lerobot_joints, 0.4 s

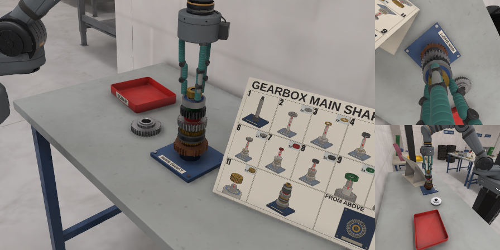R joints 16 25 35 74 -24 85 20, 529 -324 214, 0 1 -100, -100 -7 0, 38. Torso joints 816. Camera -102 -951 614, 61 62 -49, 73 -68 5
{"j1.pos": 16.3, "j2.pos": 25.2, "j3.pos": 34.6, "j4.pos": 74.0, "j5.pos": -24.2, "j6.pos": 84.9, "j7.pos": 19.6, "grip.pos": 30, "t1.pos": 816.2}

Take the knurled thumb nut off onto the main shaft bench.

{"j1.pos": 23.7, "j2.pos": 15.3, "j3.pos": 32.3, "j4.pos": 77.6, "j5.pos": -23.5, "j6.pos": 82.5, "j7.pos": -31.6, "grip.pos": 0, "t1.pos": 816.3}
